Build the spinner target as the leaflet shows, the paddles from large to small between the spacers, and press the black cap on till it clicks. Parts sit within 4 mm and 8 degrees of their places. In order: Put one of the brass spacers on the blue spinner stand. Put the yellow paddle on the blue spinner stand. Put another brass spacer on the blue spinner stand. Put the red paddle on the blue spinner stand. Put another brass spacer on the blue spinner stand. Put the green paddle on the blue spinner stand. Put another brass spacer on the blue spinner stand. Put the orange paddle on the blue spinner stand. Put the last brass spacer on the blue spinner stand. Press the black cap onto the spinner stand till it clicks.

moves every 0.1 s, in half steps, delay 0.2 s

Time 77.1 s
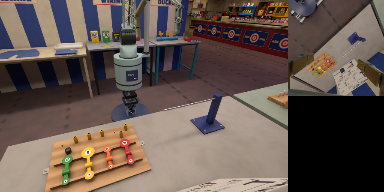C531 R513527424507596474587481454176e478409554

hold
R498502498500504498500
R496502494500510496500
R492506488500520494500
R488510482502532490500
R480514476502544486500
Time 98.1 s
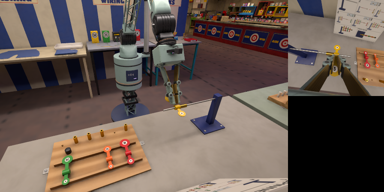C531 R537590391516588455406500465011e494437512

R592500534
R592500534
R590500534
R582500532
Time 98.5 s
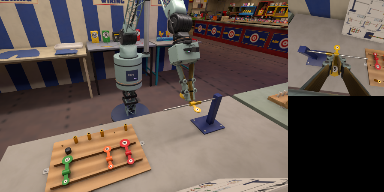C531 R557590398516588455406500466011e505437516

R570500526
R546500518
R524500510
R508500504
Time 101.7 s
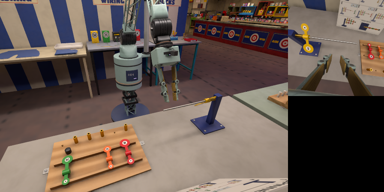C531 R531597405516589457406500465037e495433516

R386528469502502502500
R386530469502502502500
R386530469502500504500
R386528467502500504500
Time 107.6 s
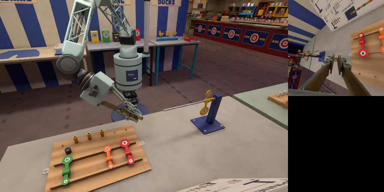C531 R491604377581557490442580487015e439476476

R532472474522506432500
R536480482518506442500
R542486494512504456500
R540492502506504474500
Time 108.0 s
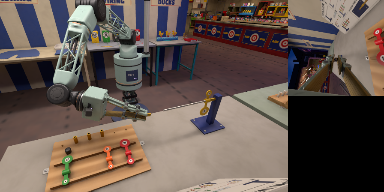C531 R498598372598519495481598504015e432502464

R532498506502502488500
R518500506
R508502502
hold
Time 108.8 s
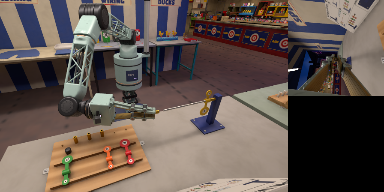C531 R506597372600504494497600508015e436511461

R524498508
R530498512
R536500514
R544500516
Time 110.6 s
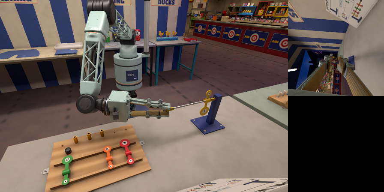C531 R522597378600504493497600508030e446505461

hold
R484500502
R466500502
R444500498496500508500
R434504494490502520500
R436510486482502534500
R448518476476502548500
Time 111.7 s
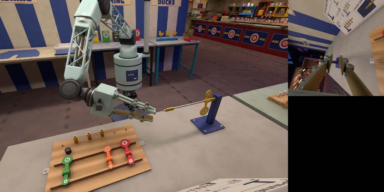C531 R504600374594531489468594491030e438492467

R458520468472506564500
R460520468472506564500
R462520470472506564500
R458518470470508564500
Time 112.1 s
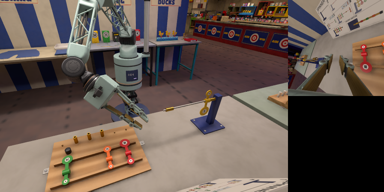C531 R495605367575562476434570474030e443475476

R460518468470508564500
R460520470472508562500
R468526474476508552500
R478534484482506540500
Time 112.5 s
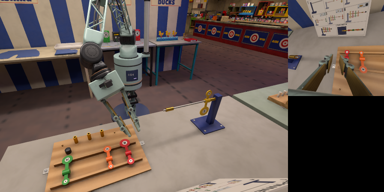C531 R486609361545579458412532465030e454463483

R486536492490506526500
R496530498
R500520502
hold
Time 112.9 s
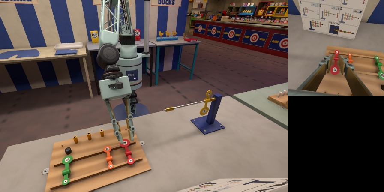C531 R480615356522582447406502465030e462461484

hold
hold
hold
R500512500
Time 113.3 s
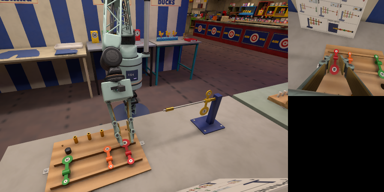C531 R480618356520582446406500466030e463462483

R498526502500498500500
R498540502
R500542500
R500534500
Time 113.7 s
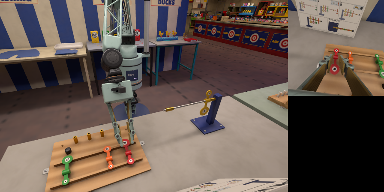C531 R480621357520582446406500466030e463464482

R500524500
R500508500
hold
R500500500
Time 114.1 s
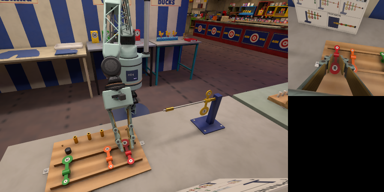C531 R480628357520582446406500465030e463468479

R500500500500500500470
hold
hold
hold
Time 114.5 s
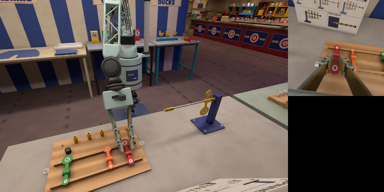C531 R480628357520582446406500465028e463469478

hold
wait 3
R498490500
R500476502
R508456510
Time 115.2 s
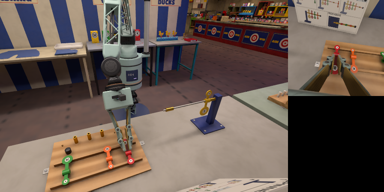C531 R480628357520582446406500465011e463469478

R520440518502500502500
R536430534506500504500
R550428548508500504500
R556428554508500504500
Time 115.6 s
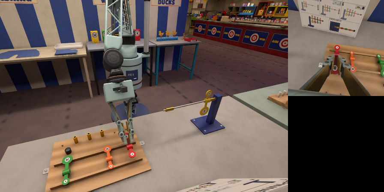C531 R483618359520582446406500465011e464463483

R558428556508500502500
R560430558510500502500
R562430558510498502500
R560444550510498502500
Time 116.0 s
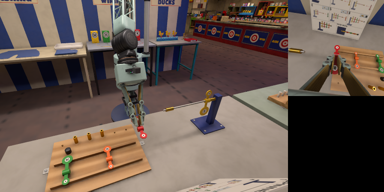C531 R495602370518585450406499466011e472449495

R558460540
R548480526504500500500
R536494518
R520500508
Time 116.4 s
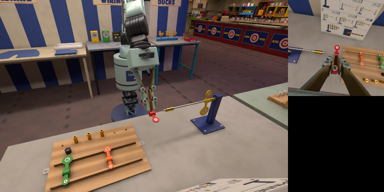C531 R507591380517587454406500465011e478439505

hold
hold
R500498500
hold
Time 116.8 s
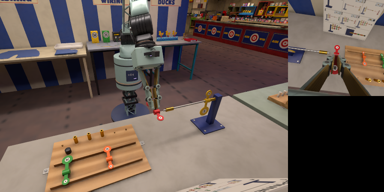C531 R511591382517587454406500465011e481438507

hold
R506498502
R512498504
R520498506
R524498508
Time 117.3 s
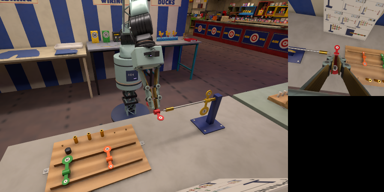C531 R511591382517587454406500465011e481438507

R528498510
R534498512
R548500518
R560498522
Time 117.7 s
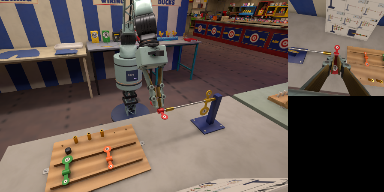C531 R516591383517587454406500466011e484438508

R572498528
R582498530
R586500532
R586500532
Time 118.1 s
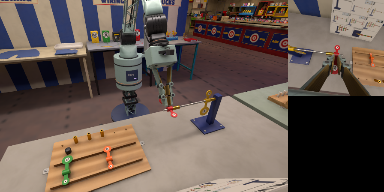C531 R528591388517587454406500466011e491437510

R584500532
R584500532
R576500528502498498500
R564500524
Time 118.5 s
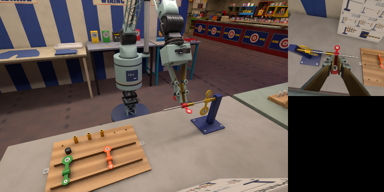C531 R546591394516587454406499466011e501437514

R542500516
R524500510
R508500504500500500500
R502500500500500500500
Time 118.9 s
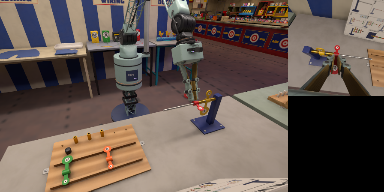C531 R560591399516588455406500465011e508437516

hold
hold
R500500502500500500527
hold
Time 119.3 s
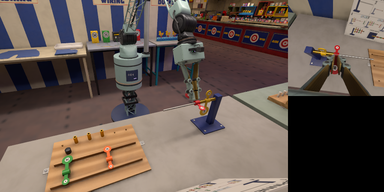C531 R561591400517588455406500465011e509437517

hold
hold
hold
hold
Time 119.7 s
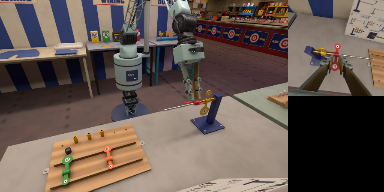C531 R561591400517588455406500465030e509437517

hold
hold
hold
hold
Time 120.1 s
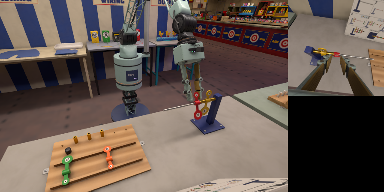C531 R561591400517588455406500465038e509437517

hold
hold
R494496514
R486492530
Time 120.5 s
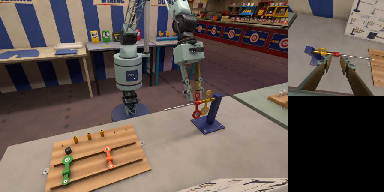C531 R561591400517588455406500465038e509437517

R466488544
R444494542500502500500
R416504518502504500500
R398516490504504500500
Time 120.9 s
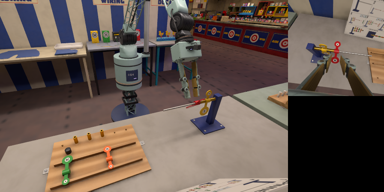C531 R557589405517587454406500465038e506433521

R388526471504504500500
R386526467504506502500
R386524465504506502500
R386524463504506502500
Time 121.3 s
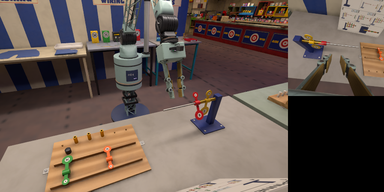C531 R537592405516588454405500468038e496431519

R382524465502506502500
R384526465502506502500
R384526465500506502500
R384524467500506502500
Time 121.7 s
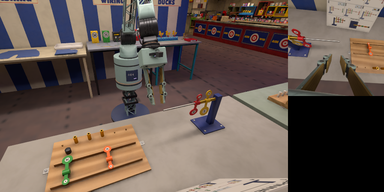C531 R513597398514589456404501471038e484434512

R382526469500506504500
R384528467502506504500
R384526465502508502500
R384524465500508502500
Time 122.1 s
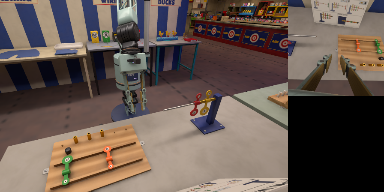C531 R489602390512589457403501475038e472438505

R386524467500506502500
R390526469500506504500
R406534472500506504500
R430538480
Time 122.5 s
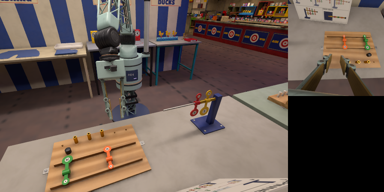C531 R464607383510590458402501479038e458444499

R460536490498504502500
R484530496
R498518500
R502508500
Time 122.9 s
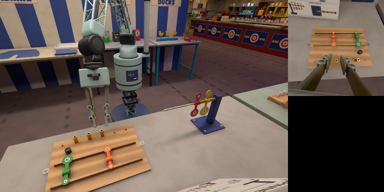C531 R449615379509591459402501481038e449451493

hold
hold
hold
hold
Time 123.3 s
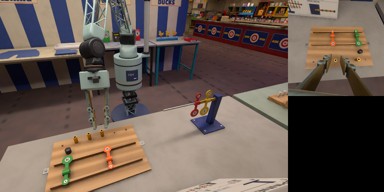C531 R448617378508590458402500482038e450452492

R500512500
R500524502
R500538500
R500544500
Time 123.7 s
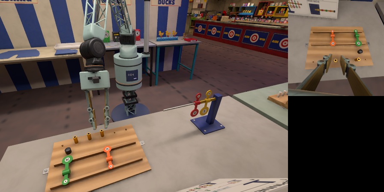C531 R448618378508590458402500482038e450452491

R500538500
R500522500
R500506502
hold
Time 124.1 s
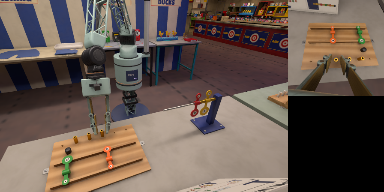C531 R448626378508590458402500482038e449457487

hold
R500500500500500500461
hold
hold
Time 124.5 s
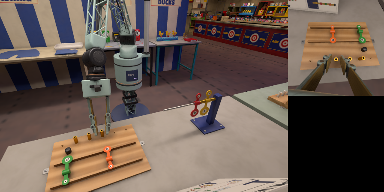C531 R448627379508590458402500482038e449458487

hold
hold
hold
hold
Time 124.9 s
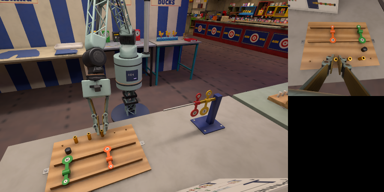C531 R448627379508590458402500482015e449458487

hold
R500490500
R500476500
R506456500502500496500
R514446498506500488500
R530450496512500472500
